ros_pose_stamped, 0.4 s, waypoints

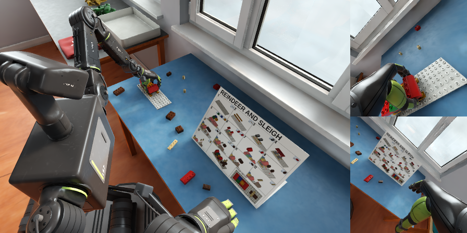R 380 -243 337, 0 0 -100, 83 56 0, 96, tips 15 -12 123, 21 106 124, 4 106 125, -13 107 122, -28 104 102. L 237 587 46, 0 3 -100, -87 -50 -1, 59, tips 15 -8 124, 24 -82 125, 6 -82 125, -10 -43 56, -22 -42 51. Base. Camera 316 -372 875, 3 66 -75, 100 -8 -2
right_pose: {position: {x: 0.3803, y: -0.2428, z: 0.3370}, orientation: {x: 0.467, y: 0.884, z: -0.002, w: 0.001}}
right_gripper: {position: 0.0960}
right_thumb: {thumb_x: 0.0150, thumb_y: -0.0120, thumb_z: 0.1231}
right_index: {index_x: 0.0211, index_y: 0.1057, index_z: 0.1242}
right_middle: {middle_x: 0.0040, middle_y: 0.1063, middle_z: 0.1253}
right_ring: {ring_x: -0.0125, ring_y: 0.1067, ring_z: 0.1216}
right_little: {little_x: -0.0281, little_y: 0.1044, little_z: 0.1022}
left_pose: {position: {x: 0.2373, y: 0.5871, z: 0.0464}, orientation: {x: -0.865, y: 0.502, z: 0.007, w: 0.011}}
left_gripper: {position: 0.0591}
left_thumb: {thumb_x: 0.0152, thumb_y: -0.0075, thumb_z: 0.1243}
left_index: {index_x: 0.0242, index_y: -0.0815, index_z: 0.1254}
left_middle: {middle_x: 0.0065, middle_y: -0.0817, middle_z: 0.1248}
left_ring: {ring_x: -0.0098, ring_y: -0.0427, ring_z: 0.0562}
left_little: {little_x: -0.0219, little_y: -0.0422, little_z: 0.0508}
base: {forward: 0.0000, left: 0.0000, turn_left: 0.000}

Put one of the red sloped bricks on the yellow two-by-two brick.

left_pose: {position: {x: 0.2369, y: 0.5859, z: 0.0450}, orientation: {x: -0.865, y: 0.502, z: 0.007, w: 0.008}}
left_gripper: {position: 0.0730}
left_thumb: {thumb_x: 0.0160, thumb_y: -0.0019, thumb_z: 0.1242}
left_index: {index_x: 0.0241, index_y: -0.0894, index_z: 0.1254}
left_middle: {middle_x: 0.0065, middle_y: -0.0899, middle_z: 0.1250}
left_ring: {ring_x: -0.0098, ring_y: -0.0412, ring_z: 0.0602}
left_little: {little_x: -0.0214, little_y: -0.0407, little_z: 0.0533}
base: {forward: -0.0001, left: 0.0001, turn_left: 0.000}
